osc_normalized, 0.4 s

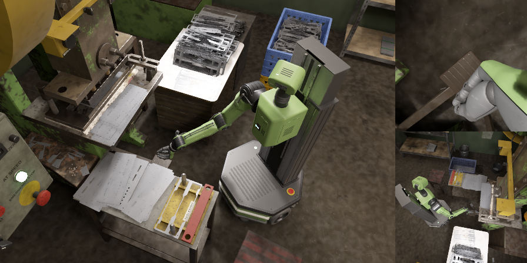R 509 -441 274, 73 -58 -36, -28 22 -93, 0, tips 14 41 124, 22 49 125, 4 51 125, -12 51 122. Base. Camera 852 659 1978, -30 -53 -79, -88 48 1

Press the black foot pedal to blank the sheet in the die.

[-0.003, -0.003, -0.239, 0.000, 0.000, 0.000, 0.99, 0.000, 0.000, 0.000, 0.000, 0.000, 0.000, 0.000, 0.000, 0.000, 0.000, 0.000, 0.000, 0.000, 0.000, 0.000]
